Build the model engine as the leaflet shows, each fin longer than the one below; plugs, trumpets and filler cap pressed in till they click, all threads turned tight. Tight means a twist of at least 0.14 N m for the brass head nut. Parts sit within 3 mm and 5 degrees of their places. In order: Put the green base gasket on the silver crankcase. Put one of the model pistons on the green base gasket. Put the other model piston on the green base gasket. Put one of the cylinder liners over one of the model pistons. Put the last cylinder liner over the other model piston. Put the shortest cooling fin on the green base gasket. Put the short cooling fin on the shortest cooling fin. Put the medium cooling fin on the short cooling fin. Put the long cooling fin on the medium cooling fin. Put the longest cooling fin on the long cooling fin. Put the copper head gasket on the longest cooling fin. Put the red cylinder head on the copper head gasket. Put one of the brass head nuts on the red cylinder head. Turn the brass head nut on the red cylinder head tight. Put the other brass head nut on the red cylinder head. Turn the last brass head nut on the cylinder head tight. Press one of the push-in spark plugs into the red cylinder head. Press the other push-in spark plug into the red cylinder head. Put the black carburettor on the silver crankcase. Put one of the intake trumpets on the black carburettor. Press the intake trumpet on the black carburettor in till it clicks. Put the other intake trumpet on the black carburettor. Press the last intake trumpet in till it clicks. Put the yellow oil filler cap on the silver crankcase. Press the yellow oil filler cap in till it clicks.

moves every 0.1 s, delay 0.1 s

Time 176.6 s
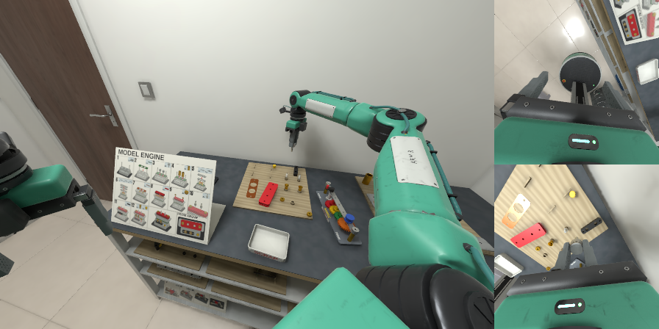C534 R559592435501600499566500575024e603539347 L428563285500600500584500554110e361524232 E468533

B501528573
B501526568
B501525564
B501523558
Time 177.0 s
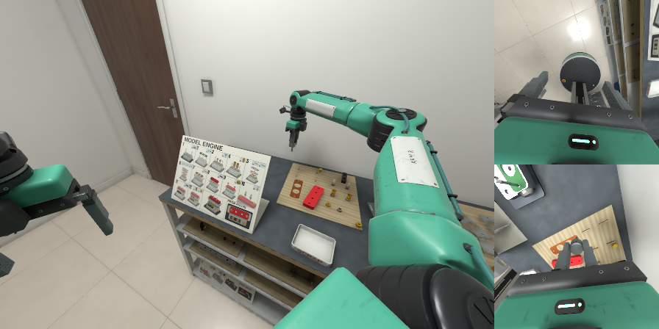C534 R559591435501600499566500575024e603539348 L429563285500600500584500554110e361524231 E468533

B501520550
B502516543
B501513535
R501500499500500501500 B501510526
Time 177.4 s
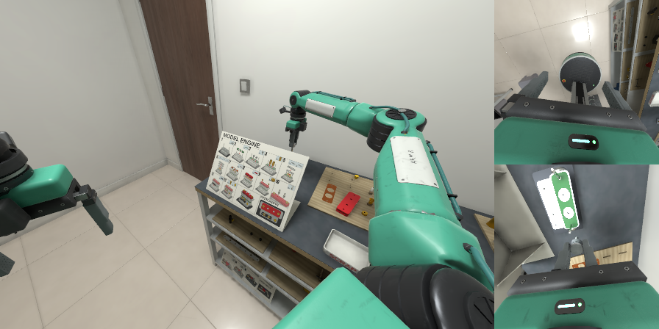C534 R559591435501600500566499575024e601539349 L429563286500600500584499554110e360524229 E468533

B501507516
B500503508
hold
hold
